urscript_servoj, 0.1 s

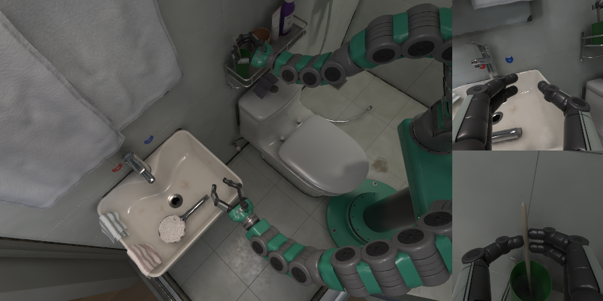R joints 9 10 -1 29 -151 19 -116, 814 -456 1095, 85 -52 -5, -50 -84 21, 4, tips 0 -13 130, 12 8 130, -12 8 130. L joints -27 20 32 18 83 21 -72, 856 33 930, 66 -75 0, -73 -64 -24, 32, tips 0 25 145, 12 -24 147, -12 -24 147. Camera 741 279 1870, 10 -37 -92, -99 -5 -9
servoj([0.1604, 0.1818, -0.0203, 0.5011, -2.6440, 0.3242, -2.0221]) # right
rq_move(247) # right
set_thumb([0.000, -0.013, 0.130]) # right
set_index([0.012, 0.008, 0.130]) # right
set_middle([-0.012, 0.008, 0.130]) # right
servoj([-0.4715, 0.3435, 0.5512, 0.3185, 1.4477, 0.3612, -1.2623]) # left
rq_move(191) # left
set_thumb([0.000, 0.025, 0.145]) # left
set_index([0.012, -0.024, 0.147]) # left
set_middle([-0.012, -0.024, 0.147]) # left

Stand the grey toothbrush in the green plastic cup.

servoj([0.1767, 0.1958, -0.0763, 0.5029, -2.5973, 0.3291, -2.0011]) # right
rq_move(255) # right
set_thumb([0.000, -0.009, 0.128]) # right
set_index([0.012, 0.004, 0.129]) # right
set_middle([-0.012, 0.004, 0.128]) # right
rq_move(190) # left
set_thumb([0.000, 0.026, 0.146]) # left
